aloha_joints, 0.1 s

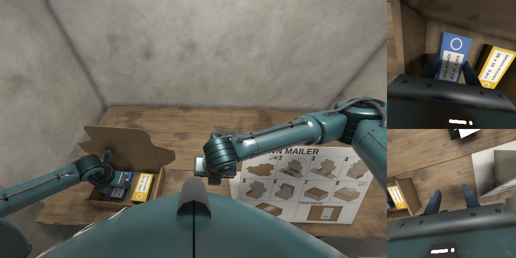R joints 77 26 -103 127 56 -87 108, 326 -58 162, 24 -1 -97, -6 -100 0, 50. L joints 16 63 -52 115 45 -68 43, 338 298 31, 13 -1 -99, -9 -100 0, 55. Torso joints 505. Base. Head 0 48. Camera 108 0 631, 67 0 -74, 0 -100 0
[0.274, 1.095, -0.909, 2.002, 0.783, -1.190, 0.759, 0.50, 1.340, 0.457, -1.797, 2.219, 0.975, -1.515, 1.893, 0.46, 0.505, 0.000, 0.000, 0.000, 0.002, 0.837]

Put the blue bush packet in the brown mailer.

[0.269, 1.080, -0.917, 1.980, 0.765, -1.182, 0.756, 0.61, 1.339, 0.457, -1.797, 2.219, 0.975, -1.514, 1.893, 0.46, 0.505, 0.000, 0.000, 0.000, 0.000, 0.837]
